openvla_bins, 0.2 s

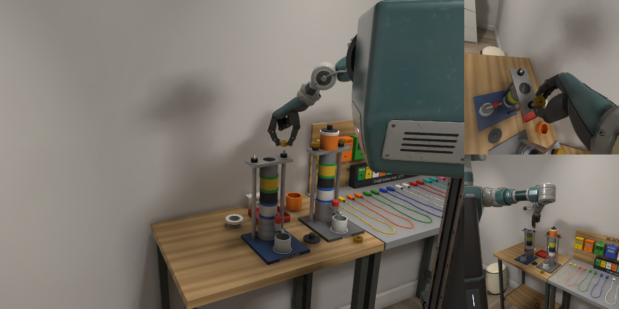R 158 -40 1074, 1 96 29, -93 -9 35, 20, tips 15 30 124, 24 64 125, 6 65 125, -10 43 56, -22 42 51. Base. Camera 595, -1 -96 -29

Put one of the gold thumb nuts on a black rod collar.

128 129 128 128 128 128 14 128 128 128 128 128 128 128 128 128 128 128 128 128 128 128 128 128 128
